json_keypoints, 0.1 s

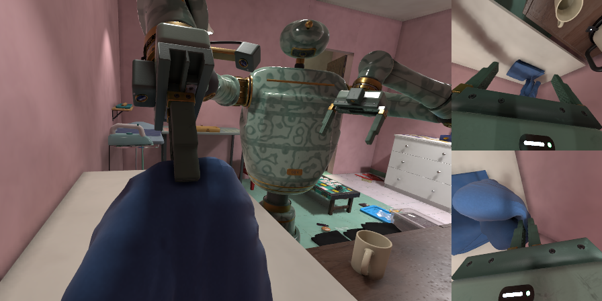R 755 -359 1160, 62 15 -77, 75 19 64, 7. L 383 21 1152, 27 -42 -86, 85 53 1, 110. Base. Camera 956 -344 1227, -97 10 -22, 8 99 7
{"right": {"points": [681.1, -377.2, 1252.7, 745.2, -361.6, 1151.5, 765.7, -356.5, 1168.9]}, "left": {"points": [350.2, 71.8, 1255.9, 437.9, 55.7, 1152.6, 328.0, -13.8, 1151.9]}, "base": [0.0, 0.0, 0.000]}

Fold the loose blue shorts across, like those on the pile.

{"right": {"points": [680.8, -377.1, 1253.4, 745.7, -361.3, 1152.9, 765.0, -356.5, 1169.4]}, "left": {"points": [349.9, 71.9, 1256.0, 437.6, 55.7, 1152.7, 327.8, -13.7, 1152.0]}}
